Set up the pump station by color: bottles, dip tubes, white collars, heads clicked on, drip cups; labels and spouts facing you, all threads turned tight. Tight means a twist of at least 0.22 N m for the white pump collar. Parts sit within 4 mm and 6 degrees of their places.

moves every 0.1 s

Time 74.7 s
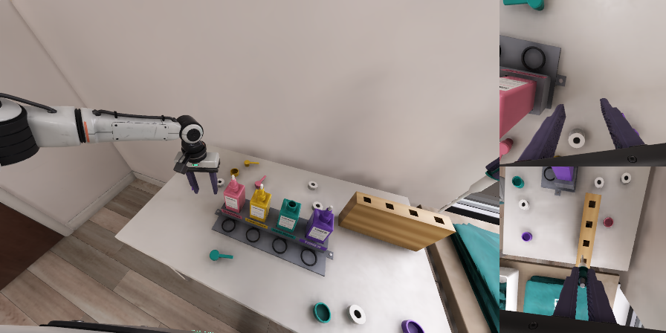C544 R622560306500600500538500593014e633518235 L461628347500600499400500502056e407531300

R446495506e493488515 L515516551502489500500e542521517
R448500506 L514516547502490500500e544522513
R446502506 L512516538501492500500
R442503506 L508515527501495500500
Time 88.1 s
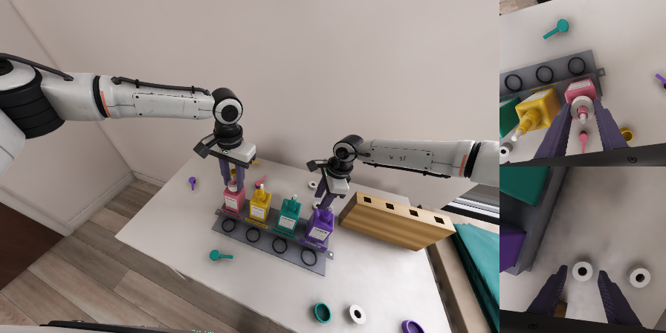C544 R567637337500600500512500599053e605537281 L488606334500600500418500557037e421522304

L500500501500553500500
L500500501500552500500e499502500
L499500501500552500500
L500500501501553501500
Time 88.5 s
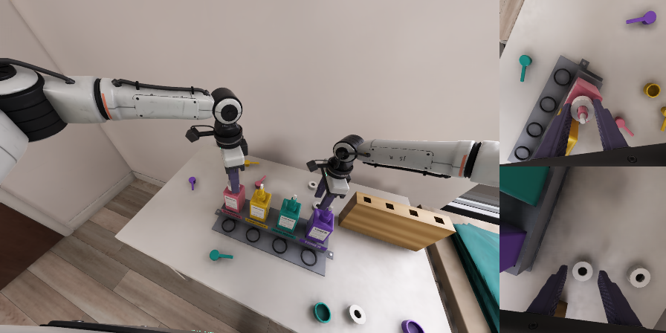C544 R567637337500600500512500599053e605537281 L488606334501600499484501599037e420524304

L500500501501553501500
L500500501501553500500e499502500
L500500501501553500500
L500500501501553500500
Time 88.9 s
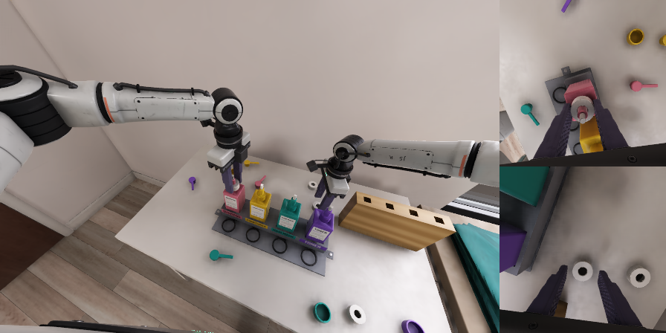C544 R567637337500600500512500599053e605537281 L488606334500600499561501580037e420526305

L500500501501552500500e499502500
L500500501501552500500
L500501501500553500500
L500501500500553500500e499502500
